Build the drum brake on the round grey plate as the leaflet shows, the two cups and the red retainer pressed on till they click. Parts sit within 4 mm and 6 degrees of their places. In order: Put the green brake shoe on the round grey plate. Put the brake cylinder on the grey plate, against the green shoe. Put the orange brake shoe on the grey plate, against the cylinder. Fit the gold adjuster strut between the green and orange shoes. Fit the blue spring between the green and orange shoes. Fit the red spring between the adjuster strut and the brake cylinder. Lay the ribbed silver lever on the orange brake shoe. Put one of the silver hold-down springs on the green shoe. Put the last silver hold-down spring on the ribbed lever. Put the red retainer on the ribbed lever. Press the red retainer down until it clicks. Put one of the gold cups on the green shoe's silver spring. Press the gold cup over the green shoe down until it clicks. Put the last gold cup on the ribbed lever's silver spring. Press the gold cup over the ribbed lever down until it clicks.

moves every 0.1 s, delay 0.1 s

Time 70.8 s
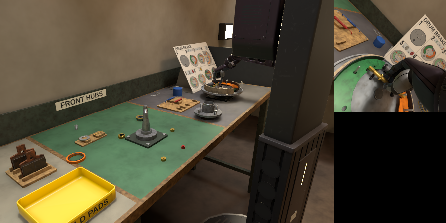C521 R572583578497600505420495560006t513529604i521547605m505547605r492535551l482534546e647543524

R500501499499497500500
R500502499498495500500
R500502500
hold
R500502499500499500500
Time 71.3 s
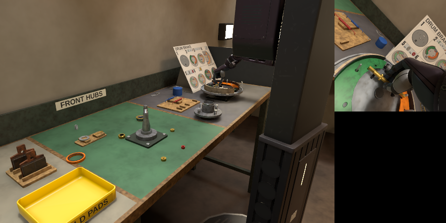C521 R572584578497600503417496556006t513529604i521547605m505547605r492535551l482534546e647542525

R499502499
R499502499
R499502499
hold
hold
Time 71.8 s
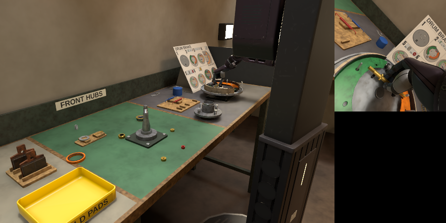C521 R572584577497600503417496555005t513529604i521547605m505547605r492535551l482534546e647542525

R500499499
R500497499
R499496500
R499496500
R499497499
hold
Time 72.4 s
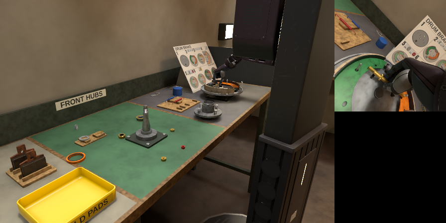C521 R572583578497600503417496555005t513529604i521547605m505547605r492535551l482534546e647542526

hold
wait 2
R499500499500503500500
R500500499501505500500
R500501498
R499502498500501500500
